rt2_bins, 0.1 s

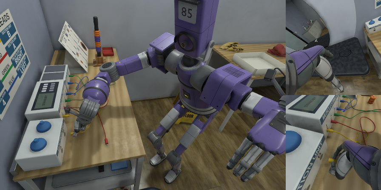R 639 -185 805, 55 15 -82, -40 -81 -42, 2, tips 18 34 106, 20 57 108, 7 45 62, -10 43 55. L 372 390 1165, 0 0 -100, -100 0 0, 96, tips 15 12 123, 21 -106 124, 4 -106 125, -13 -107 122. Base. Camera 728 386 1517, -52 -57 -64, -78 62 8

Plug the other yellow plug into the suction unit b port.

0 129 127 128 128 130 125 255 128 128 128 128 128 128 128 128 128 128 128 128 128 128 128 128 128 128 0 128 128 128 128 128 128 128 128 128 128 128 128 128 128 128
